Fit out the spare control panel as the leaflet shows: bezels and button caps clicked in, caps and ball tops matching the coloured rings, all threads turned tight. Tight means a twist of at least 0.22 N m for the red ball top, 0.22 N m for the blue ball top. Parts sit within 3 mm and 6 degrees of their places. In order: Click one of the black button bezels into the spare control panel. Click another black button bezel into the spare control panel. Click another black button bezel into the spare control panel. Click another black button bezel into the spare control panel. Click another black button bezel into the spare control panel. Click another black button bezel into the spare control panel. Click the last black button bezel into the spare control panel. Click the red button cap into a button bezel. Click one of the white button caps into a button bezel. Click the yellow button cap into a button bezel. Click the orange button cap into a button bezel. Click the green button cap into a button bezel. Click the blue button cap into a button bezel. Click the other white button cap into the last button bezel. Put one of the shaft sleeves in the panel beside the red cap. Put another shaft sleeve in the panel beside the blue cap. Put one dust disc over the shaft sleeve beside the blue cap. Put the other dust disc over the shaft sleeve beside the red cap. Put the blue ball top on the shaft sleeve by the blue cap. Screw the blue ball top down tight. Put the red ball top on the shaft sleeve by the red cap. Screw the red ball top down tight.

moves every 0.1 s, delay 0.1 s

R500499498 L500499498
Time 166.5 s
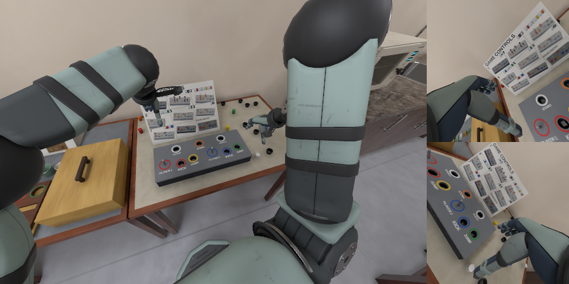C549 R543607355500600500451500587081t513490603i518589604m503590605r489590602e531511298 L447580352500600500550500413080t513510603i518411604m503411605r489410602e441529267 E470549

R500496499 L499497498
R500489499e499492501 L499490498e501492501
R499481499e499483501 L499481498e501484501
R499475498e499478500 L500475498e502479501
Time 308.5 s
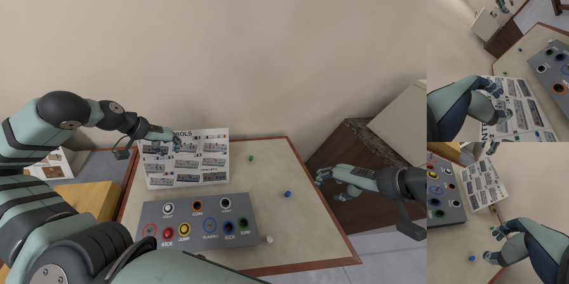C549 R579596291499600499445500584034t512516604i520562605m505562605r492534555e623559214 L461596323500600500409500459034t513484604i520437606m506437605r492466556e384564285 E516549

L482493504500496500500
L468494508500493500500
L457499512500490500500
L458503513500490500500
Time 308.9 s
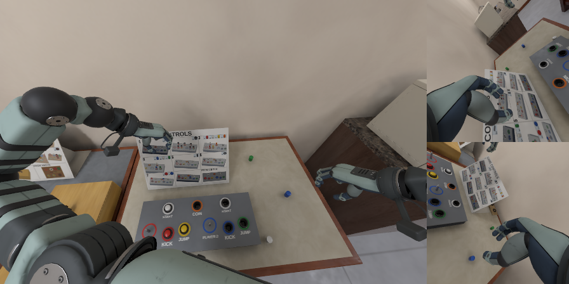C549 R579596291499600500445500584034t512516604i520562605m505562605r492534555e623559214 L449594327501600500413500450034t513484604i520437606m506437605r492466556e381567279 E516549

L466504511500492500500
L473504509500494500500
L475504509500494501500
L468507512500492501500e497504491
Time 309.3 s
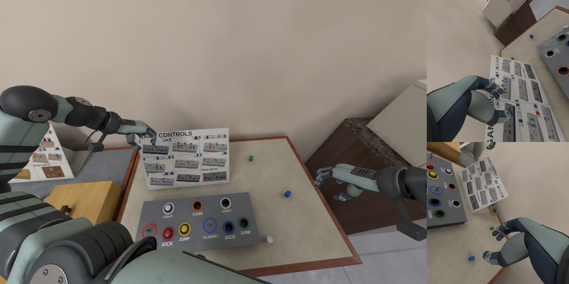C549 R579596291499600500445500584034t512516604i520562605m505562605r492534555e623559214 L436596332501600500419500442034t513484604i520437606m506437605r492466556e379570275 E516549

Re499498500 L458510516500490500500e495501485
L453512519501489500500e496500485
L449515522501488501500e497500489
L450516524500488501500e499501495
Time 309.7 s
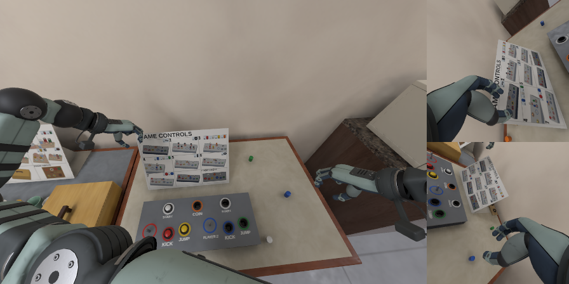C549 R579597291499600500445500584034t512516604i520562605m505562605r492534555e623559214 L421601339501600500427501431034t513484604i520437606m506437605r492466556e377572270 E516549

L456517524500488501500e500500501
L459519525500488500500
L460520526501488500500
L462523527501489501500
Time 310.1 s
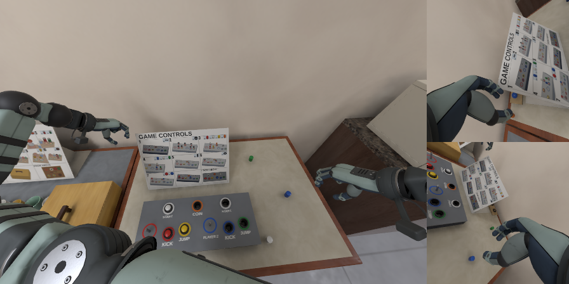C549 R579596291499600500445500584034t512516604i520562605m505562605r492534555e623559213 L402608349501600500440500420034t513484604i520437606m506437605r492466556e377571270 E516549

L464525528500489501500
L469528530500488501500
L474531531501488501500
L480534532501488500500
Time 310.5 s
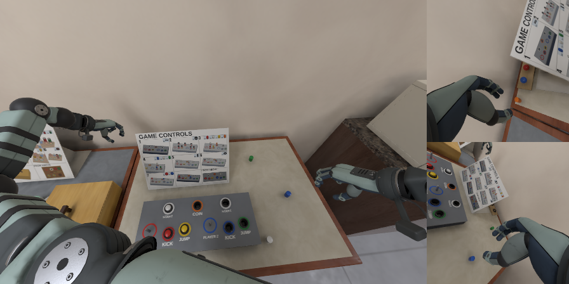C549 R579596291499600500445500584034t512516604i520562605m505562605r492534555e624559213 L386622364501600500456500410034t513484604i520437606m506437605r492466556e381572279 E516549

L486537532501488500500
L495540531501489500500
L503542529501489501500
L511544527500488501500
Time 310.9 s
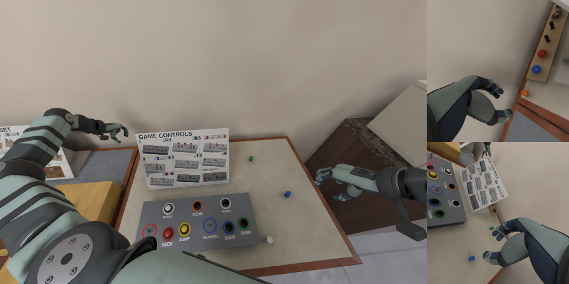C549 R579596291499600500445500584034t512516604i520562605m505562605r492534555e624559213 L382639377501600500472500404034t513484604i520437606m506437605r492466556e386576290 E516549

L516544523500488500500
L519544518501489500500
L519543512501489500500e514524513
L515536507501491500500
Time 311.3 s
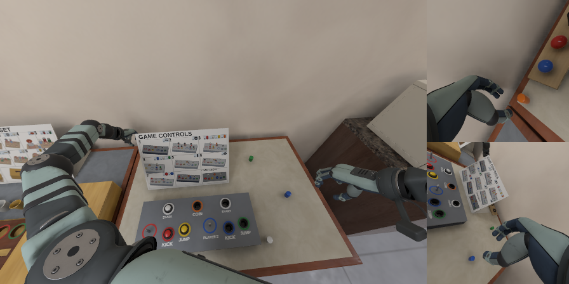C549 R579596291499600499445500584034t512516604i520562605m505562605r492534555e623559213 L388657385500600500488500401034t513484604i520437606m506437605r492466556e393585297 E516549

L509528502501494500500
L504515501501496500500
L502505499
hold
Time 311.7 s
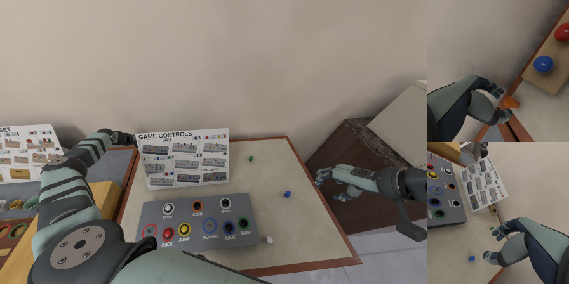C549 R579596291499600499445500584034t512516604i520562605m505562605r492534555e623559213 L391665387500600500495500400034t513484604i520437606m506437605r492466556e395589299 E516549

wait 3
L501499499
L502498499
hold
hold
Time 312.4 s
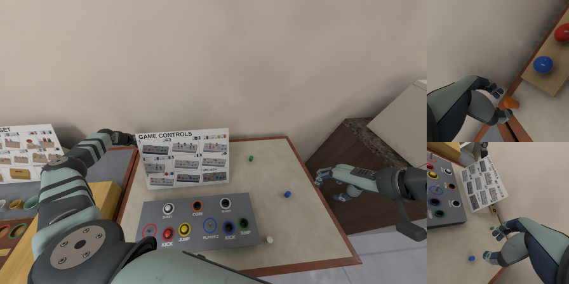C549 R579596291499600499445500584034t512516604i520562605m505562605r492534555e623559213 L391665387500600500494500400034t513484604i520437606m506437605r492466556e395589299 E516549

hold
L501504499t500498501i500504500m500503500
L501509500t500496501i500506500m500505500
L501510500i500506500m500505500
L501508500t500495500i500506500m500506500
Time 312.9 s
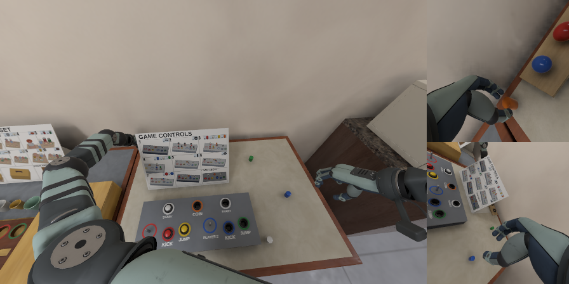C549 R579596291499600500445500584034t512516604i520562605m505562605r492534555e623559213 L391667387500600500495500400029t513482605i520441606m506440605r492466556e396590299 E516549

Lt500494500i500506500m500506500
Lt500494500i500506500m500506500
Lt500499500i500507500m500506500
Lt500495499i500503499m500502499
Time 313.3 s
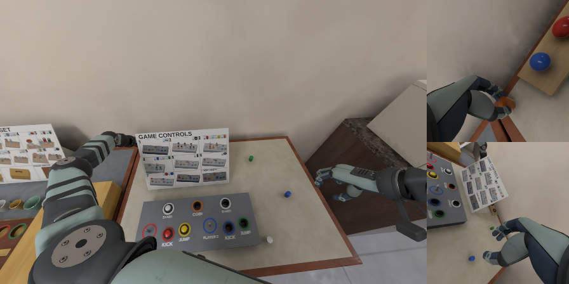C549 R579596291499600499445500584034t512516604i520562605m505562605r492534555e623559213 L391669387500600500494500400019t513478605i520447606m506446606r492466556e397591300 E516549

Lt501487496i499505498m499505497r500500498
Lt502478493i498507497m499506496
Li498508497m499508496r500500497
Lt502480493i498511496m500510496
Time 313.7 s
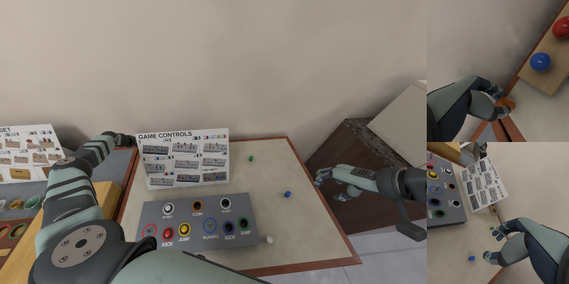C549 R579596291499600500445500584034t512516604i520562605m505562605r492534555e623559213 L391669387500600500495500400016t513477605i520448606m505447605r492466554e397591300 E516549

L500498498500501500500r500500498
L498490495500503500500r500500498
L495480490500506500500r500500498
L491472478500511500500
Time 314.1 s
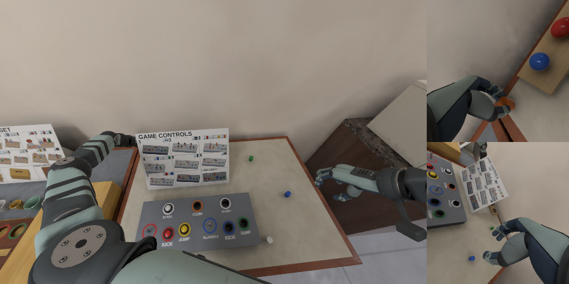C549 R579597291499600499445500584034t512516604i520562605m505562605r492534555e623559213 L391667386500600500491500400016t513476604i520448606m506447605r492466551e394588298 E516549

L488468466500515500500r500500498
L488469457500517500500
L492472453500518499500
L498475452500518499500r500499498
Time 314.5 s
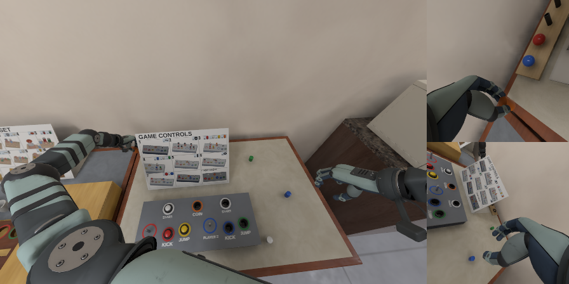C549 R579596291499600499445500584034t512516604i520562605m505562605r492534555e623559213 L387656374500600500474500404016t513476604i520448606m506447605r492466549e385581287 E516549

L504477452500517500500
L512480452500517500500
L519482452500518500500
L527485454499518499500r500499499e494483469
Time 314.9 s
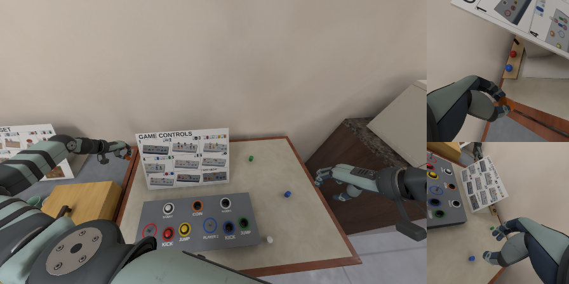C549 R579596291499600499445500584034t512516604i520562605m505562605r492534555e624559213 L389646352500600501448501415016t513476604i520448606m506447605r492465548e377572266 E516549

L532488457499518499500
L536492461499518500500
L540494464500518500500
L543495467500517500500
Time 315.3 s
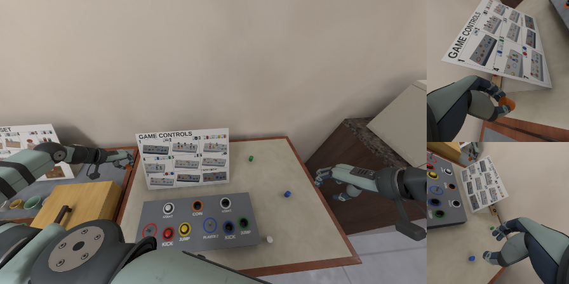C549 R579597291499600499445500584034t512516604i520562605m505562605r492534555e623559214 L403642334500600500427500431016t513476604i520448606m506447605r492464547e375566256 E516549

L544497469500517499500
L545499472500517499500
L547500473499517500500
L547501476499517500500
